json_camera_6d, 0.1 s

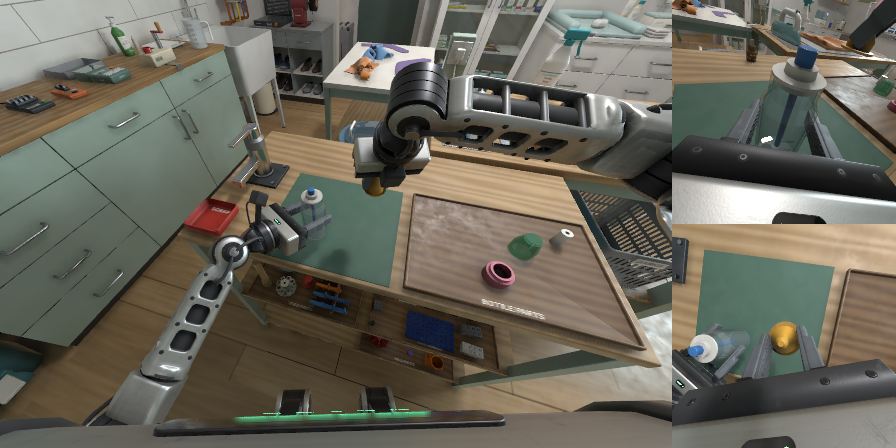R 81 -84 454, -4 24 97, 100 -8 6, 33. L -45 -28 528, 72 -39 58, 68 57 -46, 57. Base. Camera 462, 0 -63 -78
{"right": {"position": [0.081, -0.084, 0.454], "rotation": [-0.091, -0.967, 0.239, 0.995, -0.078, 0.062], "gripper": 0.033}, "left": {"position": [-0.045, -0.028, 0.528], "rotation": [0.149, -0.723, -0.674, 0.678, 0.571, -0.462], "gripper": 0.057}, "base": [0.000, 0.000, 0.000]}

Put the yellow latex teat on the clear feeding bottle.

{"right": {"position": [0.031, -0.091, 0.445], "rotation": [-0.161, -0.959, 0.233, 0.984, -0.138, 0.111], "gripper": 0.000}, "left": {"position": [-0.045, -0.028, 0.529], "rotation": [0.151, -0.724, -0.673, 0.678, 0.572, -0.462], "gripper": 0.047}, "base": [0.000, 0.000, 0.000]}
